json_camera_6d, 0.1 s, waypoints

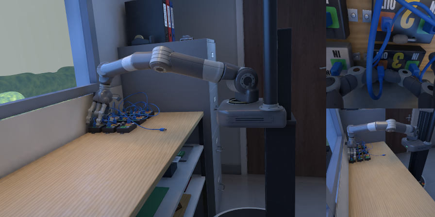R -349 64 1536, -14 98 17, -27 12 -96, 6, tips 0 -16 157, 30 98 176, 0 14 159, -30 94 176. Base. Camera 378, -9 -98 -19
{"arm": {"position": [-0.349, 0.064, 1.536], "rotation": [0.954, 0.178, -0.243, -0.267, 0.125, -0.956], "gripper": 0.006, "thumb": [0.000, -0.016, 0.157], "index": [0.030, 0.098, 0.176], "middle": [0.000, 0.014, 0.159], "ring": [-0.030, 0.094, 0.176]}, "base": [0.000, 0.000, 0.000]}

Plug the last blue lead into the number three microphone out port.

{"arm": {"position": [-0.351, 0.067, 1.536], "rotation": [0.952, 0.179, -0.247, -0.270, 0.118, -0.956], "gripper": 0.000, "thumb": [0.000, 0.007, 0.141], "index": [0.030, 0.098, 0.176], "middle": [0.000, -0.020, 0.132], "ring": [-0.030, 0.094, 0.176]}, "base": [0.000, 0.000, 0.000]}
